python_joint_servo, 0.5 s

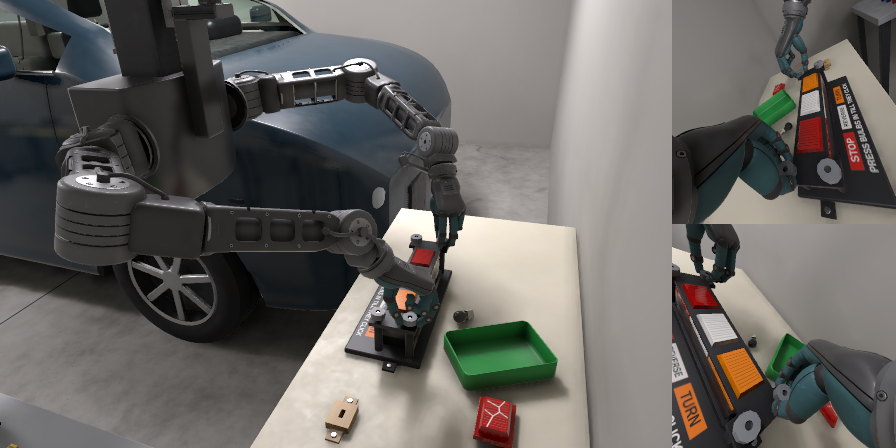R joints 99 48 -114 100 70 -39 36, 599 -168 960, 1 0 -100, 88 47 1, 18, tips 15 29 124, 24 61 126, 6 63 126, -11 43 56. L joints 95 42 -109 88 109 -40 -24, 600 131 964, 0 1 -100, -50 87 1, 18, tips 16 -30 124, 25 -63 125, 6 -63 125, -10 -42 56. Torso joints 367. Base. Camera 770 -866 1517, -36 82 -45, 93 37 -6
right.servo_j([1.720, 0.837, -1.989, 1.752, 1.224, -0.676, 0.631])
right.gripper.move(0.018)
right.move_thumb(0.015, 0.029, 0.124)
right.move_index(0.024, 0.061, 0.126)
right.move_middle(0.006, 0.063, 0.126)
right.move_ring(-0.011, 0.043, 0.056)
left.servo_j([1.652, 0.737, -1.899, 1.538, 1.897, -0.694, -0.416])
left.gripper.move(0.018)
left.move_thumb(0.016, -0.030, 0.124)
left.move_index(0.025, -0.063, 0.125)
left.move_middle(0.006, -0.063, 0.125)
left.move_ring(-0.010, -0.042, 0.056)
torso.move(0.367)
base.move(0.000, 0.000, 0.000)

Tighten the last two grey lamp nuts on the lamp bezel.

right.servo_j([1.672, 0.670, -1.919, 1.770, 0.912, -1.282, 1.678])
right.gripper.move(0.003)
right.move_thumb(0.015, 0.041, 0.121)
right.move_index(0.023, 0.054, 0.124)
right.move_middle(0.006, 0.055, 0.123)
left.servo_j([1.469, 0.507, -1.629, 1.054, 2.200, -1.332, -1.481])
left.gripper.move(0.003)
left.move_thumb(0.016, -0.043, 0.121)
left.move_index(0.023, -0.055, 0.123)
left.move_middle(0.006, -0.057, 0.123)
